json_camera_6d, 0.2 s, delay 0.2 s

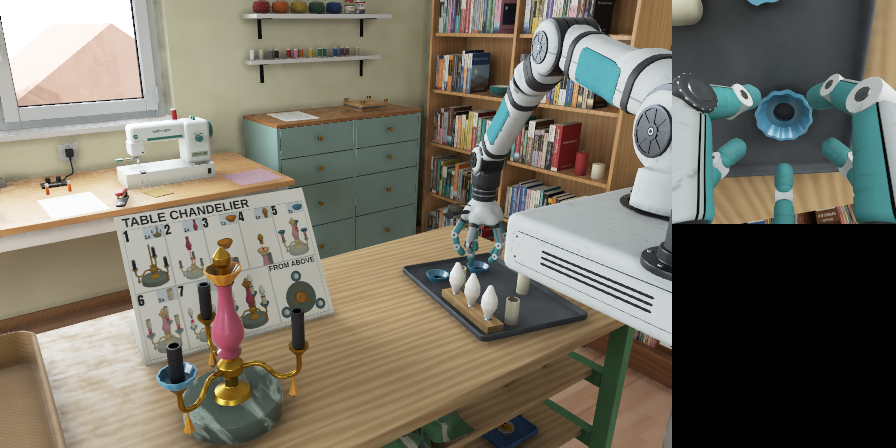R 377 75 1457, 0 94 34, 62 -27 74, 70, tips 0 -43 146, 40 -13 146, 26 35 146, -26 35 147, -41 -13 146. Base. Camera 628, -1 -94 -34
{"arm": {"position": [0.377, 0.075, 1.457], "rotation": [-0.788, -0.210, 0.579, 0.616, -0.269, 0.741], "gripper": 0.070, "thumb": [0.000, -0.043, 0.146], "index": [0.040, -0.013, 0.146], "middle": [0.026, 0.035, 0.146], "ring": [-0.026, 0.035, 0.147], "little": [-0.041, -0.013, 0.146]}, "base": [0.000, 0.000, 0.000]}

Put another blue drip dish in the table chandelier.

{"arm": {"position": [0.377, 0.102, 1.467], "rotation": [-0.788, -0.210, 0.579, 0.616, -0.269, 0.741], "gripper": 0.069, "thumb": [0.000, -0.043, 0.146], "index": [0.039, -0.013, 0.146], "middle": [0.025, 0.035, 0.146], "ring": [-0.025, 0.034, 0.147], "little": [-0.041, -0.013, 0.147]}, "base": [0.000, 0.000, 0.000]}
